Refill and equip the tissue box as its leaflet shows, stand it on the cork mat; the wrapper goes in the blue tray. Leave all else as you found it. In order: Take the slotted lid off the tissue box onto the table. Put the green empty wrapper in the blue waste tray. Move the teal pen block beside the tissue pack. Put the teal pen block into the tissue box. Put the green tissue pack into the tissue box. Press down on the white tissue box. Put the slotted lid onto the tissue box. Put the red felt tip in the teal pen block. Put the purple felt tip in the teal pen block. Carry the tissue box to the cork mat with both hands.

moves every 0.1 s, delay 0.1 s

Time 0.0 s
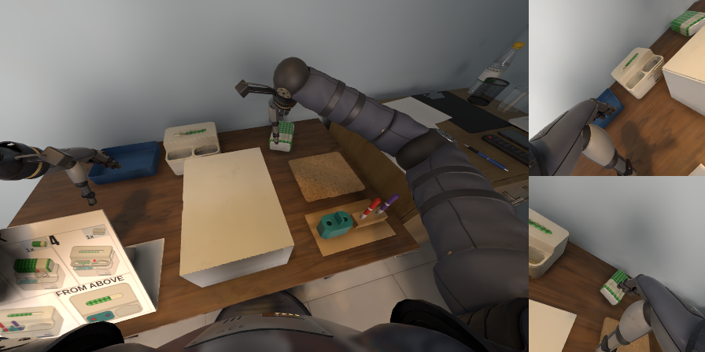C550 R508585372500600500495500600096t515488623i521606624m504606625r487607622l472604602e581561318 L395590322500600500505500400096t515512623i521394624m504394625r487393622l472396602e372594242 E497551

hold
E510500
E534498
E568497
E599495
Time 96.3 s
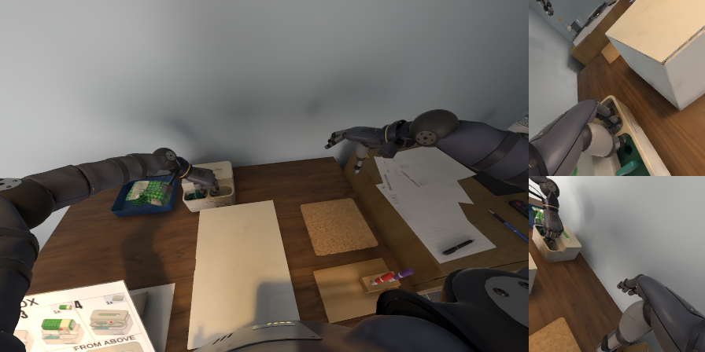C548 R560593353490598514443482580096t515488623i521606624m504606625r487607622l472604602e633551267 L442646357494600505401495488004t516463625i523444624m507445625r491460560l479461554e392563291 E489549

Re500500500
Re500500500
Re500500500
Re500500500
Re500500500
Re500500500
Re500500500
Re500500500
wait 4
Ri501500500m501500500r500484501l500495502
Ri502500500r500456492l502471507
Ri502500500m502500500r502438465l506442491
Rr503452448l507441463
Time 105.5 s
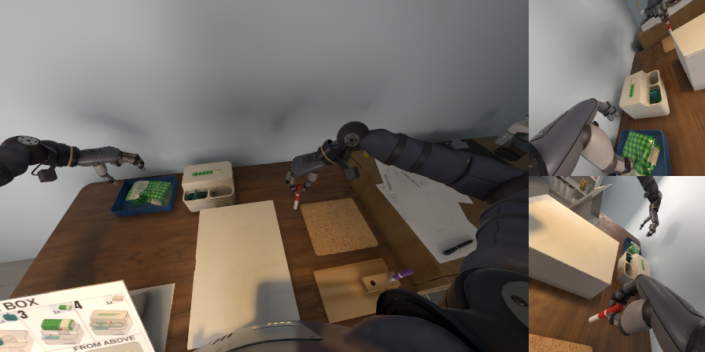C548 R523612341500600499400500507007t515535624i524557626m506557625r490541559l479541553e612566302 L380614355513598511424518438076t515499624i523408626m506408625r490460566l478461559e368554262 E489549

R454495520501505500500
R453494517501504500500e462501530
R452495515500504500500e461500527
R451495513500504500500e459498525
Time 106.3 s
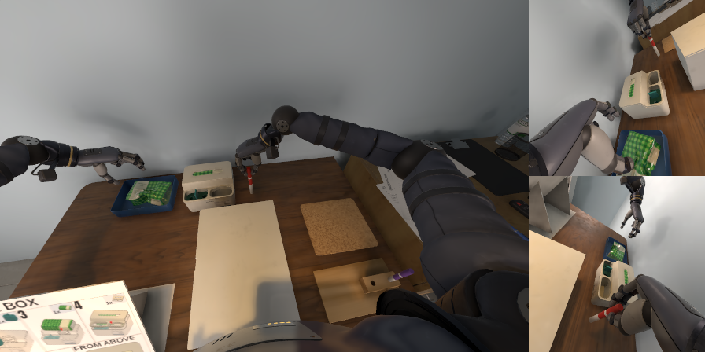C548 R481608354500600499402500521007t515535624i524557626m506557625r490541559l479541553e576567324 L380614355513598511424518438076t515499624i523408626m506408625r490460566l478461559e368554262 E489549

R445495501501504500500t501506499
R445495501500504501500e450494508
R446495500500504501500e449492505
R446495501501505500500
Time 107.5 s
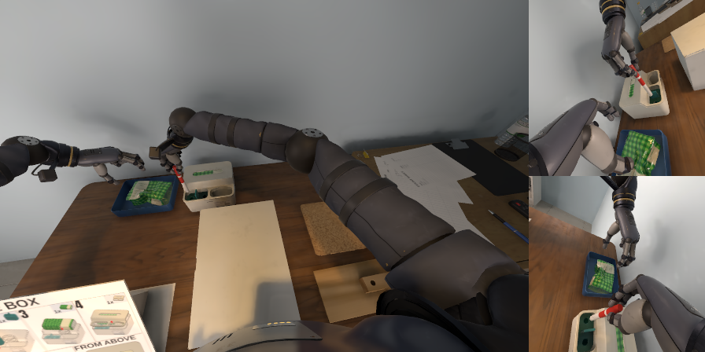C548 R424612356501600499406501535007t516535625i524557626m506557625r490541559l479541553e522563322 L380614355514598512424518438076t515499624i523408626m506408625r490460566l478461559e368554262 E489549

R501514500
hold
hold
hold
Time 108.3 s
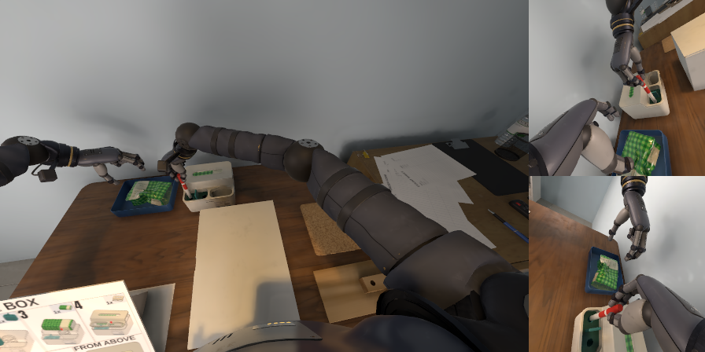C548 R424620356500600500406500535007t516535625i524557626m506557625r490541559l479541553e522567321 L380614355514598511424518438076t515499624i523408626m506408625r490460566l478461559e368554262 E489549

R500510499
hold
hold
hold
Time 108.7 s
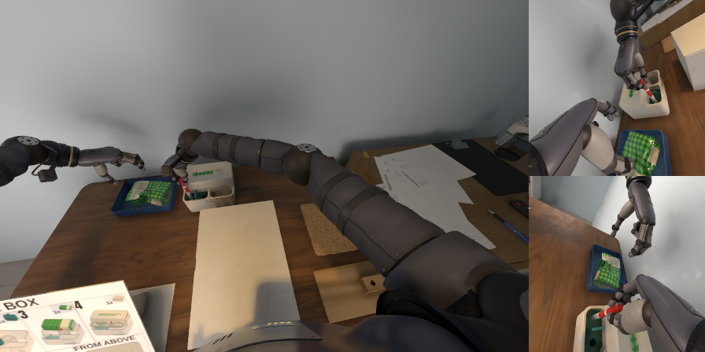C548 R424624355500600500406500535007t516535625i524557626m506557625r490541559l479541553e521569321 L380614355514598511424518438076t515499624i523408626m506408625r490460566l478461559e368554262 E489549

R500510500
R500520500
R500524499
R500521500
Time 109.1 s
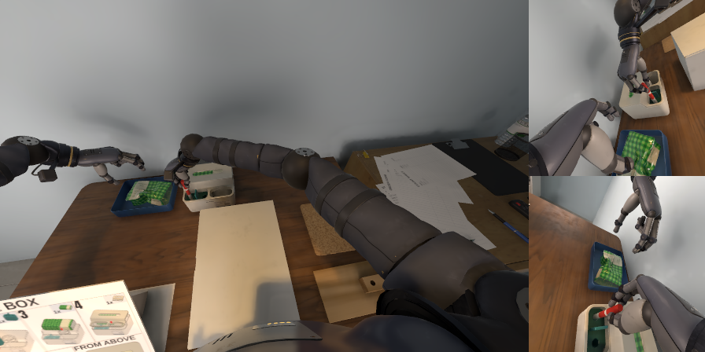C548 R424630355500600500406501535007t516535625i524557626m506557625r490541559l479541553e520572319 L380614355514598511424518438076t515499624i523408626m506408625r490460566l478461559e368554262 E489549

R501514500
hold
hold
R500499500
Rt501505498i499498499m500498499
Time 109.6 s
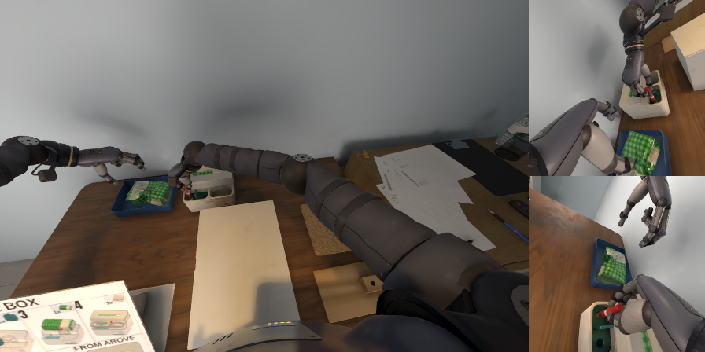C548 R424634355500600500406500535007t516535625i524557626m506557625r490541559l479541553e520574319 L380614355514598512424518438076t515499624i523408626m506408625r490460566l478461559e368554262 E489549

R500500500t500502500i500499500m500499500
R500501500t500499500i500501500m500501500
Rt500498500i500502500m500502500
R500499499t500497500i500503500m500504500
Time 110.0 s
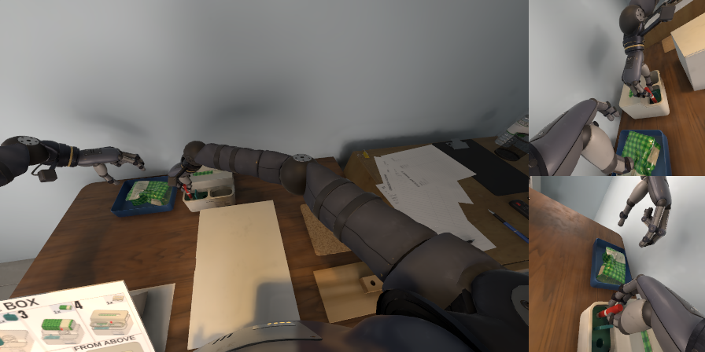C548 R424634355500600500406500535009t516534625i524558626m506558626r490541559l479541553e520575319 L380614355514598511424518438076t515499624i523408626m506408625r490460566l478461559e368554262 E489549

R500498499t500496500i500504500m500505500
R501495500t500492500i500509500m500508500r500500502l500500502
R501480500r500499505e505487506
R504466499l501498503e510480510
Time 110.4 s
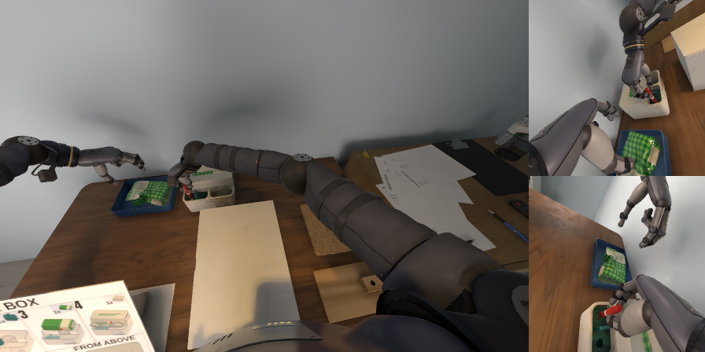C548 R424632355500600500406501535022t516528625i524565626m506565625r490541560l478541554e521572320 L380614355514598511424518438076t515499624i523408626m506408625r490460566l478461559e368554262 E489549

R517467493500499500500t499499500r500499503l501498503e525482515
R532478487500497500500r500500502l500498503
R544487483500496500500r500500502l500500502
R550492480499496500500l500500502
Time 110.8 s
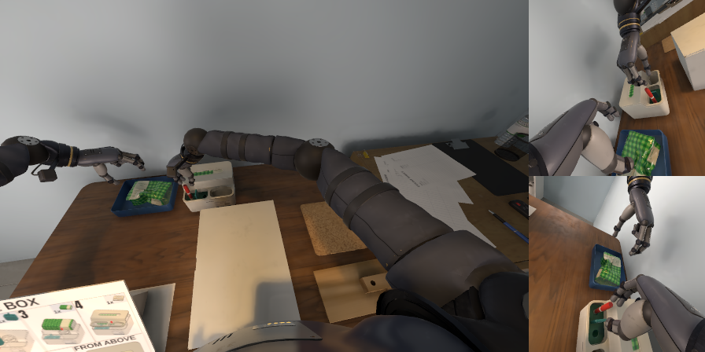C548 R433620352500600501405500532027t515526625i524568626m506568625r490540565l479539558e537567326 L380614355514598511424518438076t515499624i523408626m506408625r490460566l478461559e368554262 E489549

R552494478499496500500
R553495477499495500500e557497503
R552495477499495500500e556495499
R552494478499495499500e554496495
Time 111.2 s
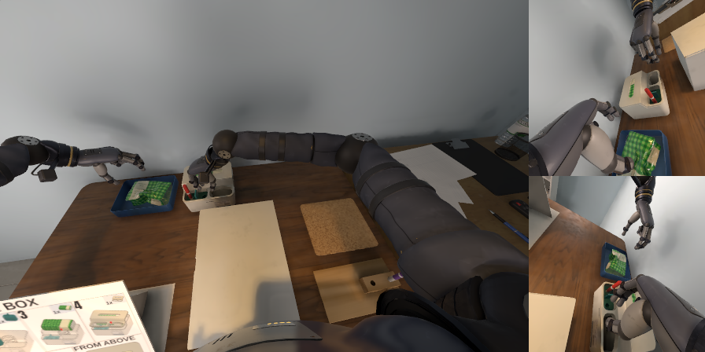C548 R455618342499600501404499526027t515526625i524568626m506568625r490540566l479539560e561566328 L380614355514598511424518438076t515499624i523408626m506408625r490460566l478461559e368554262 E489549

R553495478499495499500e551495492
R553496478499495499500
R552496478499495500500
R552496477499495500500
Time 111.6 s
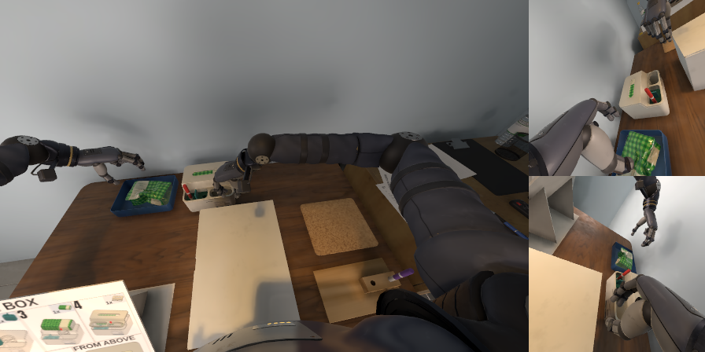C548 R477615333500600501402500520027t515526625i524568626m506568625r490540566l479539560e584564322 L380613355514598511424518438076t515499624i523408626m506408625r490460566l478461559e368554262 E489549

R552497477499495499500
R552498478499496499500
R552499479500496500500e549491466
R553499478500495500500
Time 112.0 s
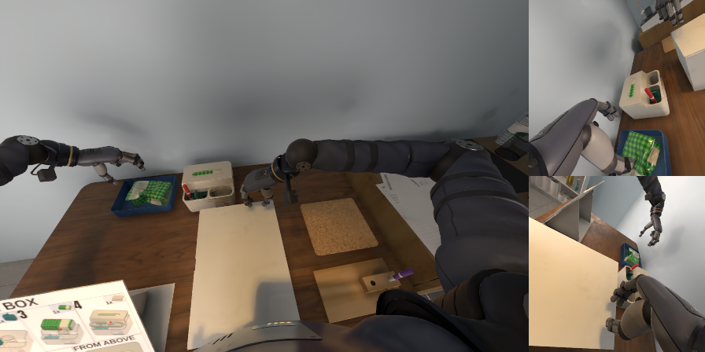C548 R499614323500600500401500514027t515526625i524568626m506568625r490540566l479539560e605561310 L380613355514598511424518438076t515499624i523408626m506408625r490460566l478461559e368554262 E489549

R553500478499495499500
R552502478499495499500
R552502478499495500500
R552502478499495500500
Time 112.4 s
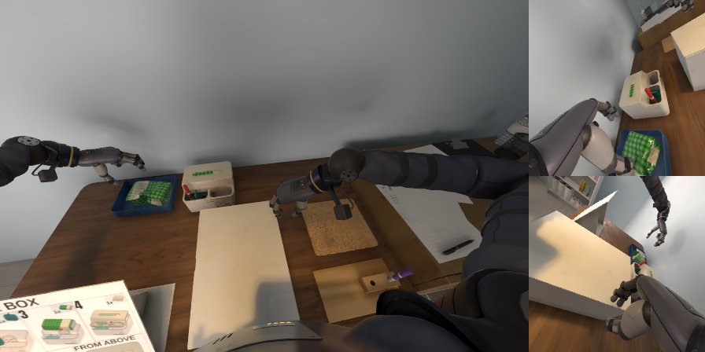C548 R522614314500600501400500507027t515526625i524568626m506568625r490540566l479539560e624558289 L380614355514598511424518438076t515499624i523408626m506408625r490460566l478461559e368554262 E489549

R552503478499495499500
R552504478500495499500
R552505479500496500500
R552505479499496500500
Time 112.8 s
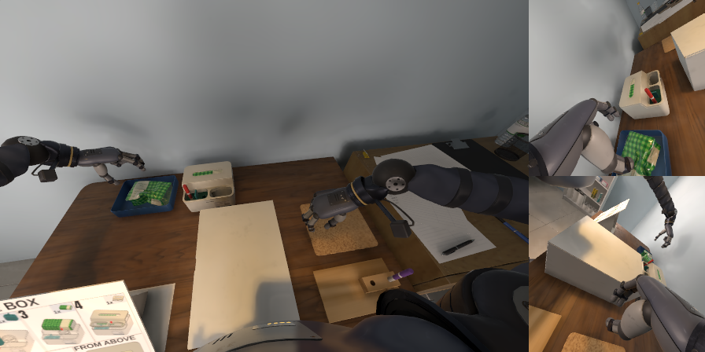C548 R544615304500600501400500500027t515526625i524568626m506568625r490540566l479539560e634551262 L380614355514598511424518438076t515499624i523408626m506408625r490460566l478461559e368554262 E489549

R553506478499495499500e505485442
R553506478499495499500e501487444
R552506479500495500500e497488448
R553506479500495500500e494488453
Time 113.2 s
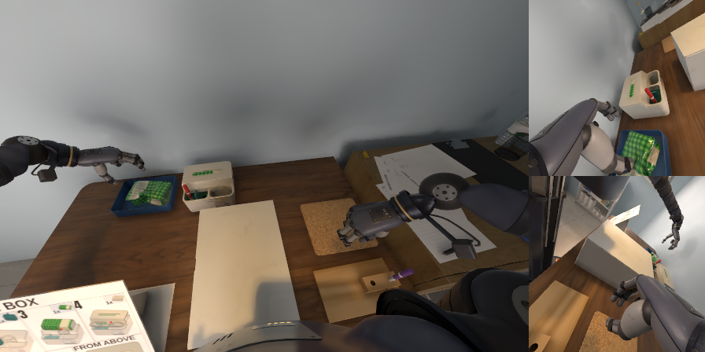C548 R566617295500600500400500493027t515526625i524568626m506568625r490540566l479539560e635544237 L380614355514598511424518438076t515499624i523408626m506408625r490460566l478461559e368554262 E489549

R553507478499496499500e492491460
R552507478499496499500
R553506479499495499500
R550506480499495499500
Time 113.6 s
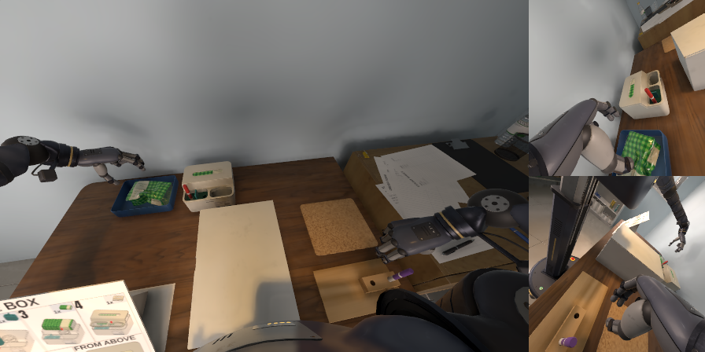C548 R588620285499600501401499487027t515526625i524568626m506568625r490540566l479539560e631541222 L380614355514598512424518438076t515499624i523408626m506408625r490460566l478461559e368554262 E489549

R531504487
R512502496
hold
hold
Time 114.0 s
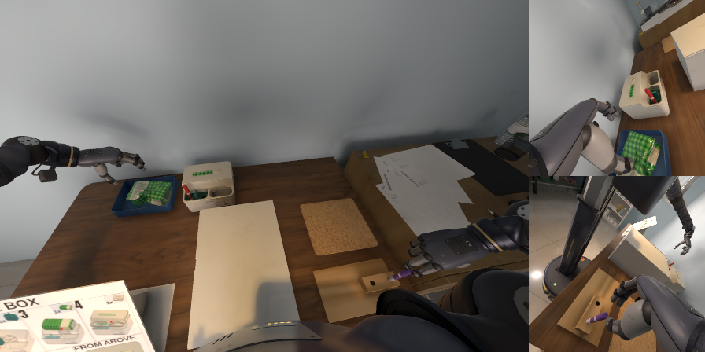C548 R599621281500600500401500483027t515526625i524568626m506568625r490540566l479539560e630540219 L380614355514598512424518438076t515499624i523408626m506408625r490460566l478461559e368554262 E489549

R500500500500500500500
hold
R500508500
R500521501
